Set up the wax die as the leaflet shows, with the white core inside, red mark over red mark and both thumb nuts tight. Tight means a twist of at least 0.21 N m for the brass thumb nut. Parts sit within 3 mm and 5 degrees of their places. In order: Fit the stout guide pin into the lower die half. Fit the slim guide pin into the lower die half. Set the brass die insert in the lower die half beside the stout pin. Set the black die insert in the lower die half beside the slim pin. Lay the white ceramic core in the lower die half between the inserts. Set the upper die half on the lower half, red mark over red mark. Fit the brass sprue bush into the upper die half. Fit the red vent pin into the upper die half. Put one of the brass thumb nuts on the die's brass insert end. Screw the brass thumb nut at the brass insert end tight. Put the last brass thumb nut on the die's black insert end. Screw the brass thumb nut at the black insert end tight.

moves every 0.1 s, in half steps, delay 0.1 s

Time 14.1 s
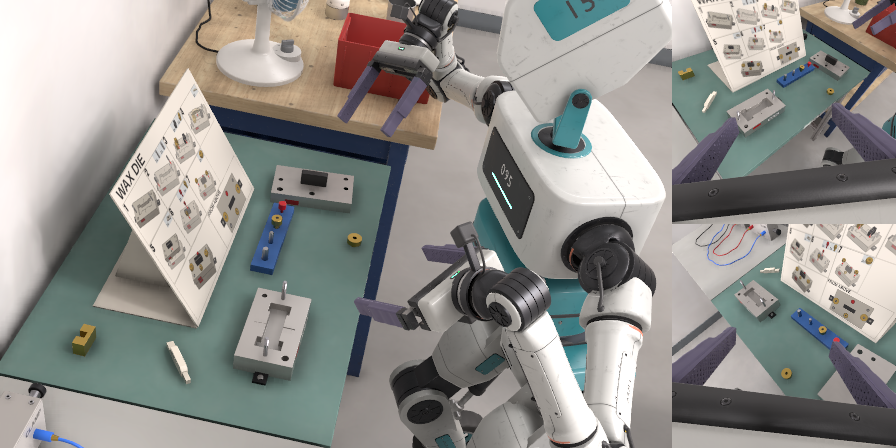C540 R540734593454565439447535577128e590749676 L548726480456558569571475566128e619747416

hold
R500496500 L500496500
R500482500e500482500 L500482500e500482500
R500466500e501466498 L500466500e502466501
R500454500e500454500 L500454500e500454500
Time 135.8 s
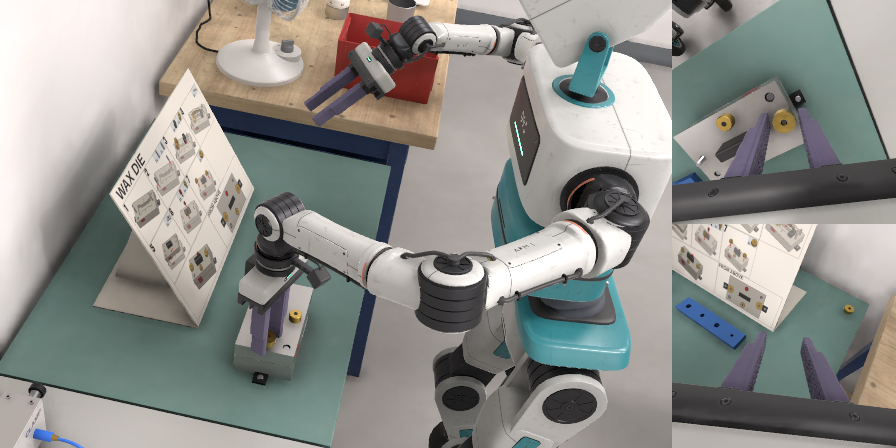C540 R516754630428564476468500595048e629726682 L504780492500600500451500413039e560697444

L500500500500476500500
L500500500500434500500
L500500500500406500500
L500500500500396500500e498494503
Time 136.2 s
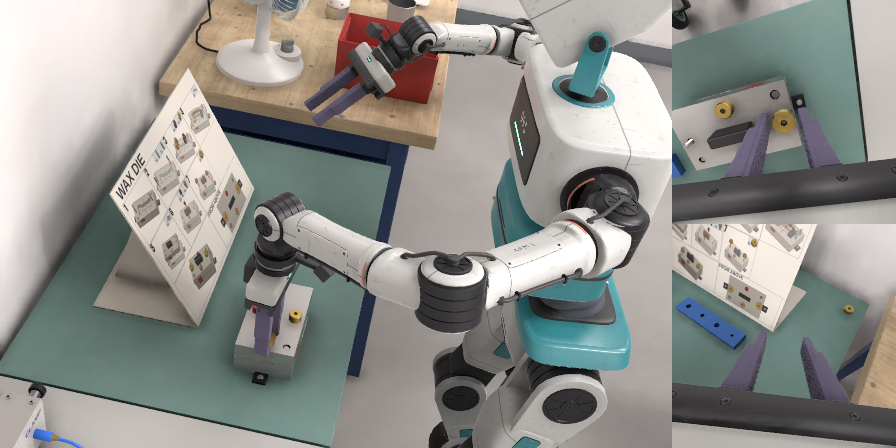C540 R516754630428564476468500595048e629726682 L504780492500600500481500402039e560697444

L500500500500394500500
L499500502502396501500
L500502500502396501500
L500500500500396500500e498494503
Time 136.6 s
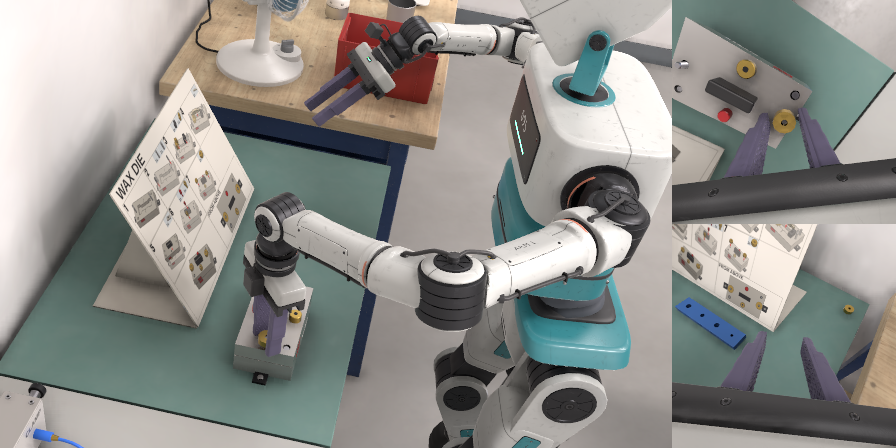C540 R516754630428564476468500595048e629725682 L504780493500600500556500417039e560696444

L500500500500396500500
L500498500500394500500
L501502498500394500500
L500500500500396500500e502490501
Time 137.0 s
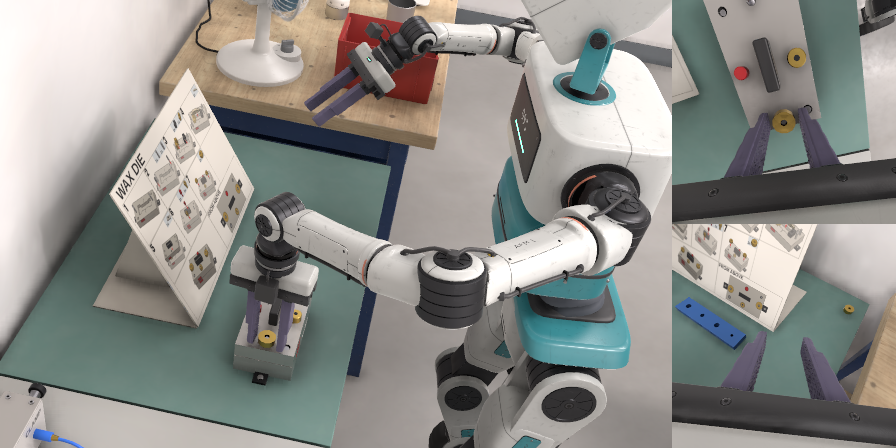C540 R516754630428564476468500595048e630725682 L504780492500600500599500483039e560695445

L499500502502396501500
L499498502502396501500
L500498500500396500500
L501500498500394500500
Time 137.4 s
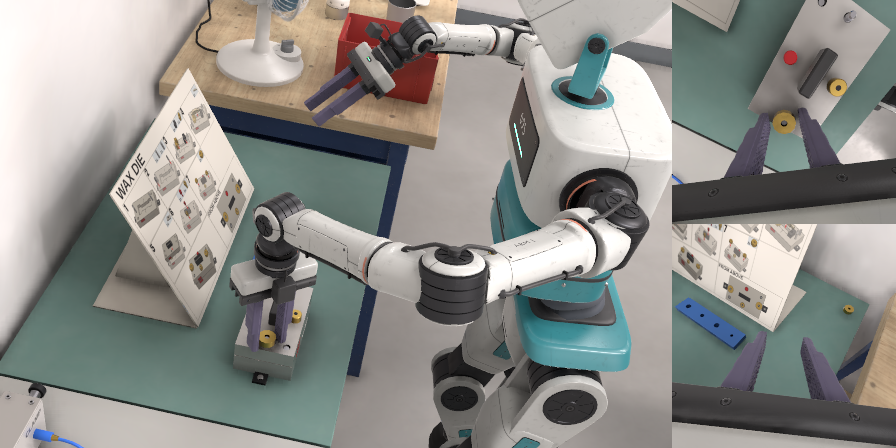C540 R516754630428564476468500595048e629726682 L504780493500600500582500558039e560694445

L500500500500394500500
L500500500500396500500e499494502
L500500500500396500500
L500500500500396500500
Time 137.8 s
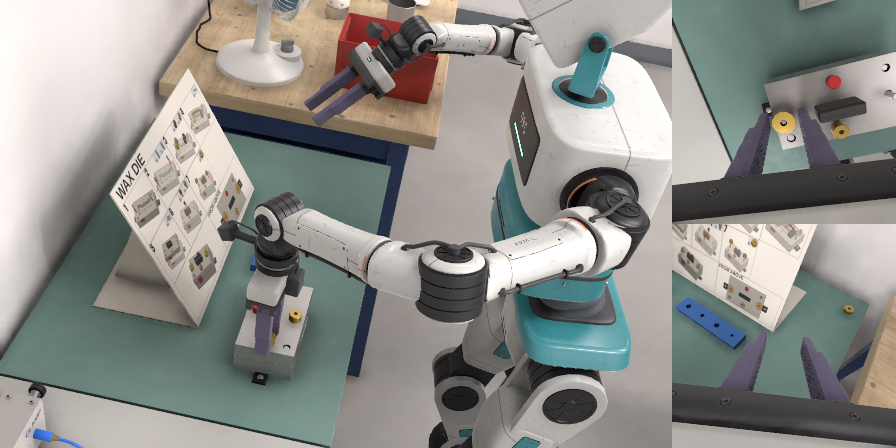C540 R516753630428564476468500595048e629726682 L504780493500600500516500599039e559693445

L500502500500396500500e502490501
L500500500500394500500
L500498500500394500500
L500500500500396500500
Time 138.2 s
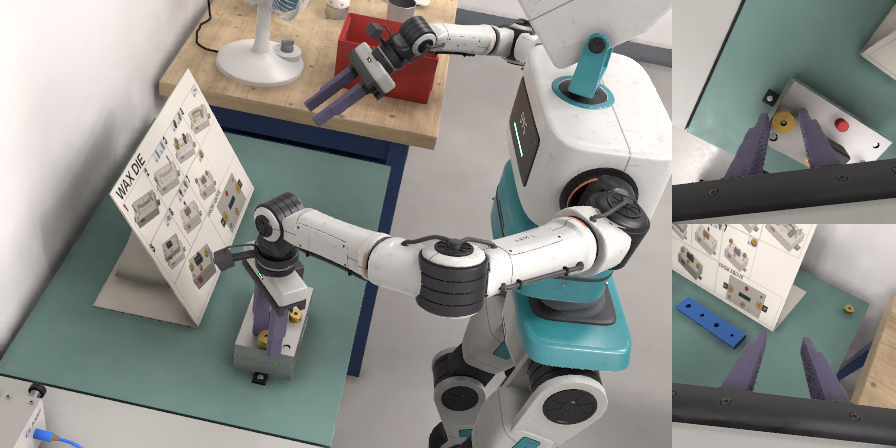C540 R516754630428564476468500595048e629726682 L504780493500600500441500580039e559692446

L500500500500396500500
L500500500500396500500
L500500500500396500500
L500500500500396500500e500488503
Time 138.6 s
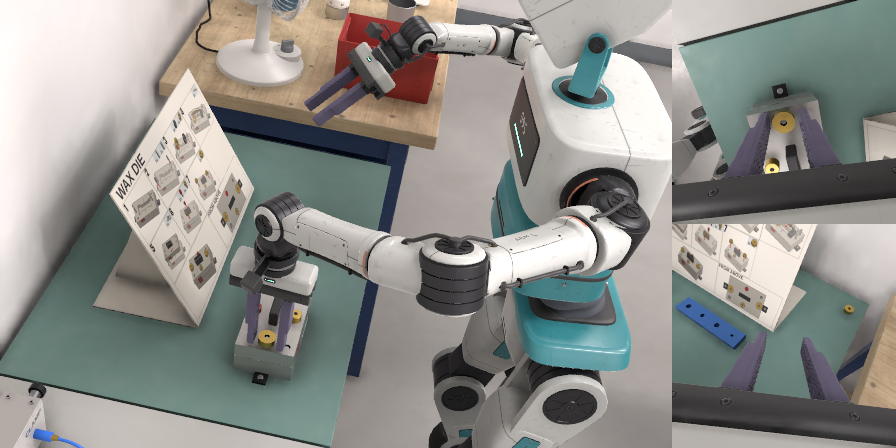C540 R516754630428564476468500595048e629726682 L504780493500600500401500515039e559691446

L500500500500418500500
L500500500500460500500
hold
hold
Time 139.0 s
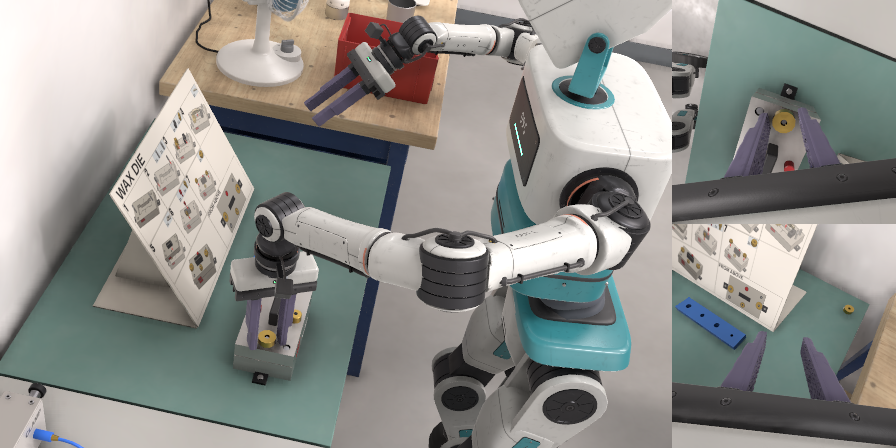C540 R516754630428564476468500595048e629726682 L504780492500600500405500468039e559690446

L500500500500502500461
hold
L500500500500500500500
hold
hold
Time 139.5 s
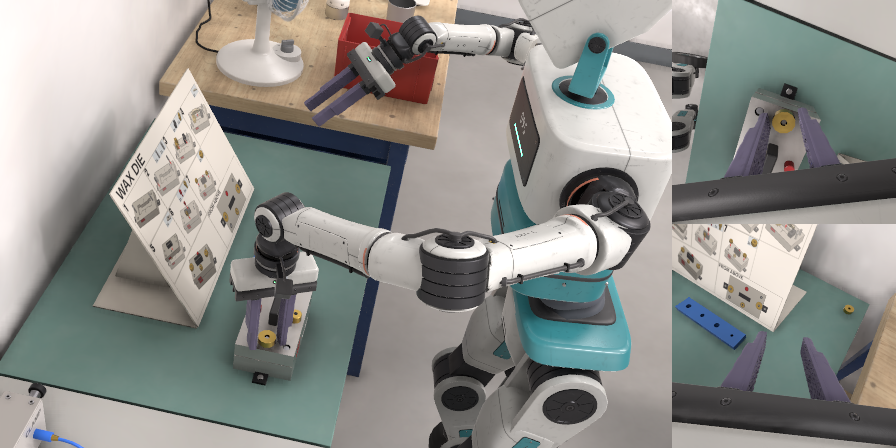C540 R516754630428564476468500595048e629726682 L504780492500600500405500468038e559690446

hold
hold
hold
L500500500500544500500
L500500500500588500500
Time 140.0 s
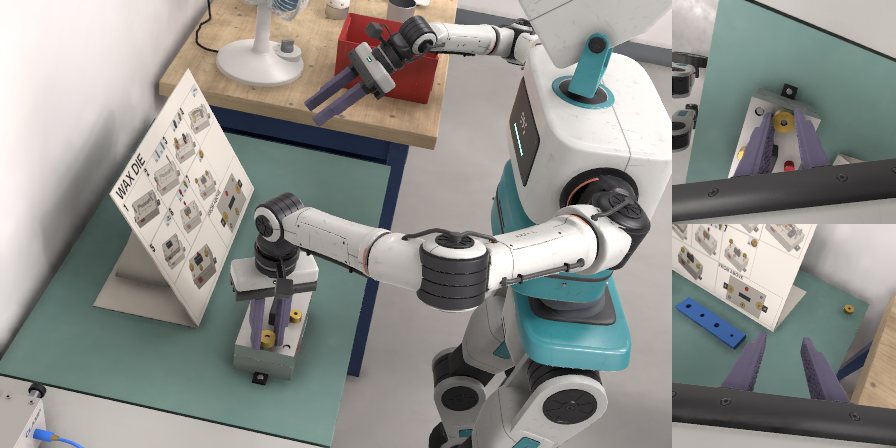C540 R516754630428564476468500595048e629726682 L504780492500600500404500472027e559690446

L500500500500604500500
L500500500500604500500
L500500500500604500500
L500500500500604500500e500500500
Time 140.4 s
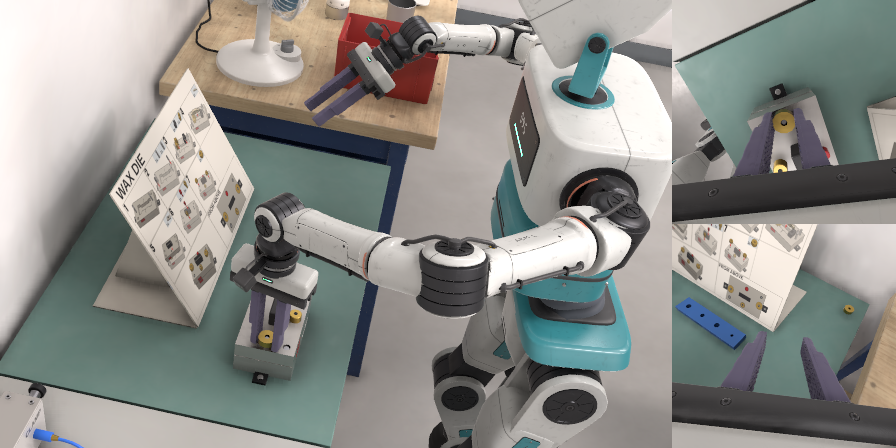C540 R516754630428564476468500595048e629726682 L504780492500600500412500547027e559692446

L500500500500604500500
L500500500500606500500
L500500500500606500500
L500500500500604500500
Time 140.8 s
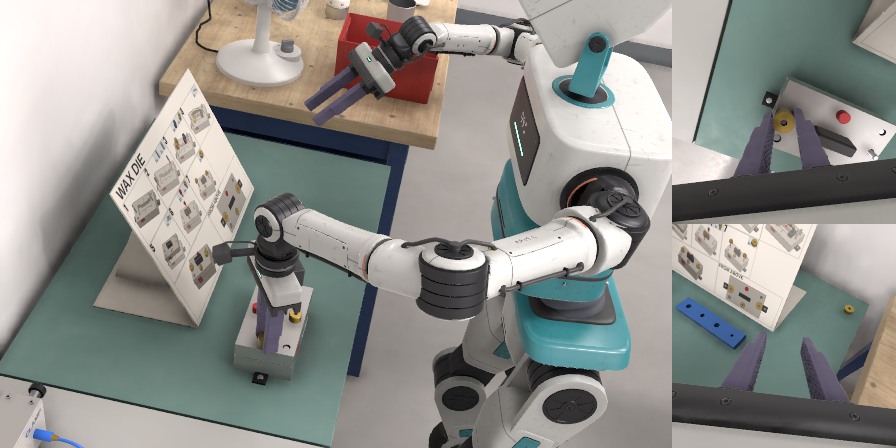C540 R516754630428564476468500595048e629726682 L504780492500600500472500596027e559692445

L500500500500604500500
L500500500500604500500e499500502
L500500500500604500500
L500500500500606500500
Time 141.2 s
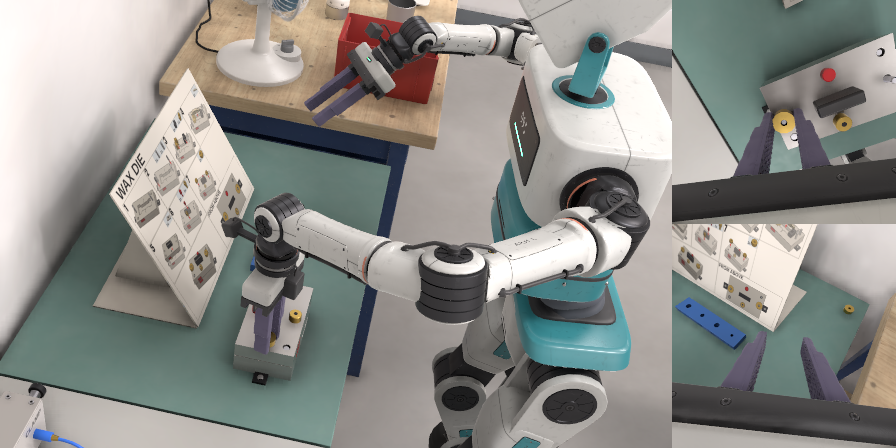C540 R516754630428565476468500595048e629726682 L504780492500600500548500588027e559694445

L500500500500606500500
L500500500500604500500
L500500500500604500500e500500500
L500500500500604500500
